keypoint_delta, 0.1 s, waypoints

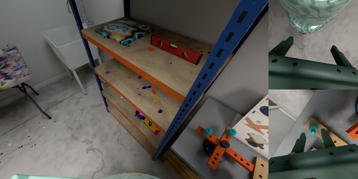R 508 601 -43, 0 100 -2, -12 2 99, 45. L -249 947 -55, 24 97 -10, -37 -1 -93, 110. Base. Camera 1491, 0 75 66, 100 0 0

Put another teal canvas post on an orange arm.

R500539499500499500500499500 L500500500498500501501500500 B500500500
